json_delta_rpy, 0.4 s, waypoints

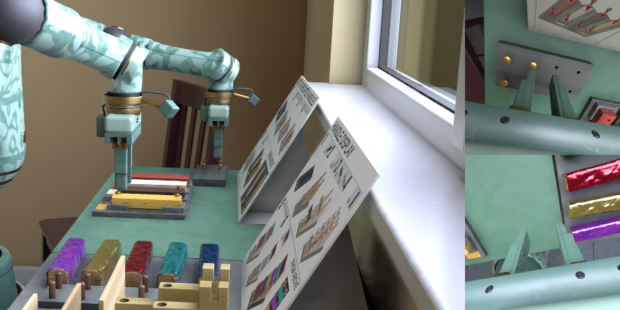R 338 -328 127, 0 0 -100, -23 -97 0, 39. L 609 173 69, 0 0 -100, -23 -97 0, 22. Camera 235 -1672 460, 21 95 -21, 98 -21 4

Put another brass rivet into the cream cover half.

{"right": {"position": {"x": -0.1, "y": -0.1, "z": -0.1}, "rotation": {"roll": 0.0, "pitch": 0.0, "yaw": 0.1}}, "left": {"position": {"x": 8.3, "y": 14.9, "z": -7.1}, "rotation": {"roll": 0.5, "pitch": -0.2, "yaw": 0.2}}}
